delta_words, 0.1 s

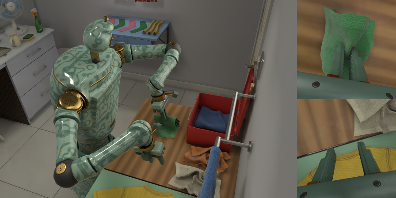R -1 874 715, 28 95 16, 90 -20 -39, 39. L 49 943 1055, 22 97 -9, -36 0 -93, 10. Base. Camera 1026, -2 61 79, 100 4 0

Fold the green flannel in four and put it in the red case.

R right 0 L down 8 away 1 tipaway 0 close 4 B500500500
